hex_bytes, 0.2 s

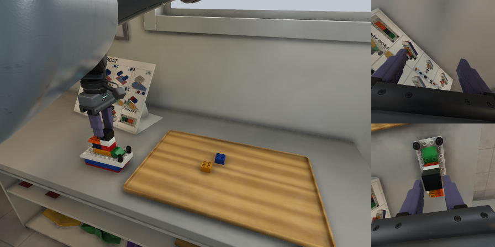R -243 316 542, 0 100 0, -30 0 -95, 38. L -392 242 752, 0 100 0, -99 0 -11, 94. Base. Camera 451, 1 47 88, 100 -2 0

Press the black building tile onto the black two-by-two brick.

8008007CD800800800995800800800800800800000800800800
